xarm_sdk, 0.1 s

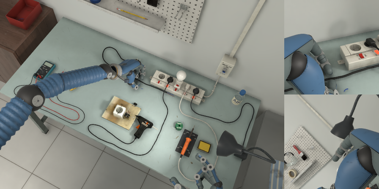R 544 -438 1038, 41 91 -5, 88 -38 29, 80, tips 27 -1 198, 27 141 200, 11 70 120, -18 64 107. L 979 -3 763, 6 -42 -91, -100 -4 -5, 6, tips 30 -51 176, 32 -97 178, 11 -70 120, -19 -65 107. Camera 225 -335 2181, 42 18 -89, 44 -90 3
right.set_servo_cartesian([543.7, -437.9, 1037.8, 98.9, -72.8, 147.2])
right.set_gripper_position(443)
right.move_thumb(26.8, -0.6, 198.0)
right.move_index(27.0, 140.9, 199.6)
right.move_middle(10.6, 70.0, 119.7)
right.move_ring(-18.3, 64.4, 106.8)
left.set_servo_cartesian([979.5, -3.1, 763.5, -177.1, -24.8, -89.1])
left.set_gripper_position(36)
left.move_thumb(30.0, -50.9, 176.0)
left.move_index(32.1, -96.8, 178.5)
left.move_middle(10.7, -69.7, 119.8)
left.move_ring(-18.6, -64.7, 106.7)

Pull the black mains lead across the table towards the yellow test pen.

right.set_servo_cartesian([543.6, -437.9, 1037.8, 99.0, -72.7, 147.1])
right.set_gripper_position(358)
right.move_thumb(26.8, 11.4, 198.0)
right.move_index(27.0, 127.9, 199.6)
right.move_middle(10.6, 70.0, 119.6)
right.move_ring(-18.2, 64.0, 107.4)
left.set_servo_cartesian([979.9, -3.2, 762.6, -176.9, -24.8, -89.2])
left.set_gripper_position(13)
left.move_thumb(30.0, -53.9, 176.0)
left.move_index(33.1, -91.8, 178.5)
left.move_middle(10.6, -69.8, 119.9)
left.move_ring(-18.6, -64.4, 105.9)
